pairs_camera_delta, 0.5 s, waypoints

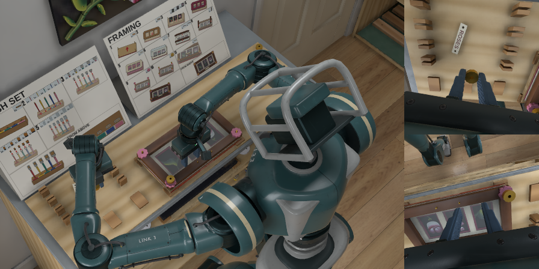R -35 70 1734, -4 56 83, -74 54 -40, 38. L -308 148 1678, -4 56 83, 84 -44 33, 23. Base. Camera 1588, 3 -55 -83

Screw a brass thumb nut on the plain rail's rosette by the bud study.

R: position x=+94 y=-69 z=+50 rotation rx=+0.0 ry=+0.3 rz=-0.2 | L: position x=+49 y=-44 z=+33 rotation rx=+2.2 ry=-29.8 rz=-45.0 grip=-12 | base forward=+0 left=+0 turn_left=+0.0
